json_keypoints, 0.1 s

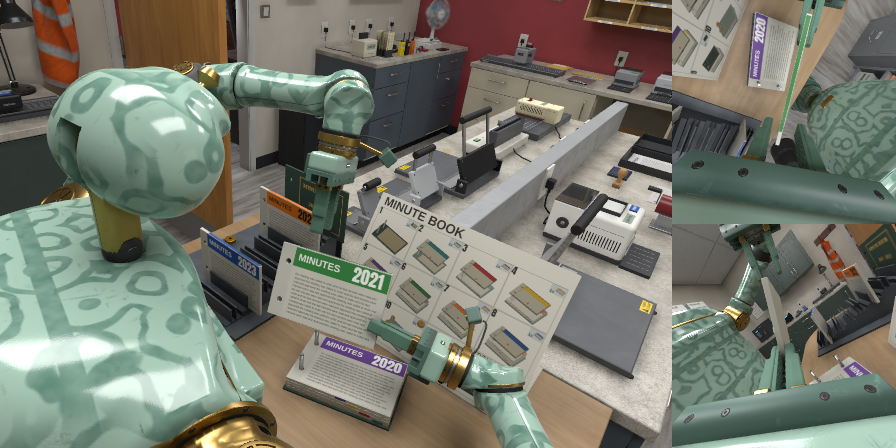R 414 -17 185, -44 89 13, 77 45 -45, 6. L 395 127 312, -28 -16 -95, -82 -47 32, 32. Base. Camera -22 -406 715, 55 66 -51, 79 -60 8
{"right": {"points": [466.9, -123.2, 169.6, 403.5, -22.7, 190.8, 423.8, -10.9, 179.1]}, "left": {"points": [428.3, 146.4, 425.8, 373.7, 115.0, 320.5, 416.1, 139.3, 303.8]}, "base": [0.0, 0.0, 0.000]}

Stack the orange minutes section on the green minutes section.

{"right": {"points": [469.5, -135.1, 158.1, 412.1, -30.9, 177.2, 425.7, -23.1, 164.3]}, "left": {"points": [444.0, 191.2, 428.7, 393.9, 165.2, 319.7, 438.3, 187.6, 306.1]}, "base": [-0.1, 0.0, 0.000]}
